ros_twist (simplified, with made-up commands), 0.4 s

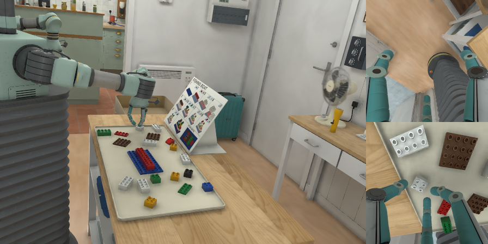R 566 -135 53, 0 0 -100, -96 -29 0, 41, tips 0 -52 147, 15 8 148, -14 8 147. L 417 409 229, 0 0 -100, 71 -71 0, 142, tips 0 82 147, 71 -41 147, -71 -41 147. Base. Camera -472 -1247 648, 73 58 -35, 65 -75 12

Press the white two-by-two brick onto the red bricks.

right_twist: {linear: {x: 0.001, y: -0.004, z: -0.012}, angular: {x: 0.00, y: 0.00, z: 0.00}}
right_gripper: {position: 0.037}
right_thumb: {thumb_x: 0.000, thumb_y: 0.000, thumb_z: 0.000}
right_index: {index_x: 0.000, index_y: 0.000, index_z: 0.000}
right_middle: {middle_x: 0.000, middle_y: 0.000, middle_z: 0.000}
left_twist: {linear: {x: 0.000, y: 0.000, z: 0.000}, angular: {x: 0.00, y: 0.00, z: 0.00}}
left_gripper: {position: 0.142}
left_thumb: {thumb_x: 0.000, thumb_y: 0.000, thumb_z: 0.000}
left_index: {index_x: 0.000, index_y: 0.000, index_z: 0.000}
left_middle: {middle_x: 0.000, middle_y: 0.000, middle_z: 0.000}
cmd_vel: {linear: {x: 0.000, y: 0.000}, angular: {z: 0.000}}
